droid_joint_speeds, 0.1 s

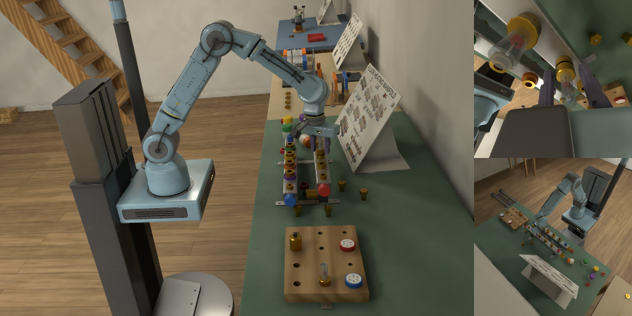R joints -4 31 -9 98 -10 60 -85, 575 -20 957, -1 1 -100, 87 -49 -1, 37. Torso joints 488. Base. Camera 538 -1337 1591, -15 89 -44, 99 11 -11

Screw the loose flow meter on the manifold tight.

[0.48, -0.04, 0.58, 0.03, -0.36, -0.07, -1.80, 0.49, -0.001, 0.000, 0.000, 0.00]
